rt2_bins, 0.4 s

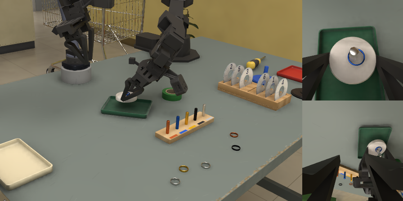R 241 -155 167, 29 19 -94, -55 84 0, 33. L 278 -42 42, -49 -27 -83, -41 91 -6, 59. Camera 912 -735 454, -57 71 -41, 77 64 5

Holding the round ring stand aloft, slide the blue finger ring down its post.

0 128 128 128 128 128 128 128 129 128 122 127 128 128 66
